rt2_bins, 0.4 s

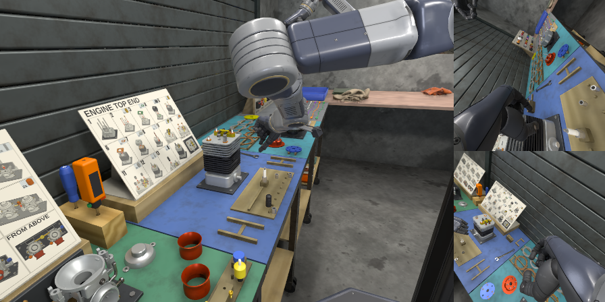R 458 -442 466, -6 17 -98, 94 34 0, 12, tips 17 28 106, 18 66 108, 7 44 74, -10 41 66, -21 39 59. L 468 -60 146, 51 -11 -85, -29 91 -29, 13, tips 15 -27 125, 15 -66 125, 6 -44 75, -10 -40 66, -22 -39 60. Base. Camera 231 735 457, 39 -84 -37, -91 -41 -4

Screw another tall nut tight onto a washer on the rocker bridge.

0 128 128 128 128 128 128 222 128 128 128 128 128 128 128 128 128 128 128 128 128 128 128 103 111 103 128 166 174 221 128 128 128 128 128 128 128 128 128 128 128 128 128 128 128 128 128 128
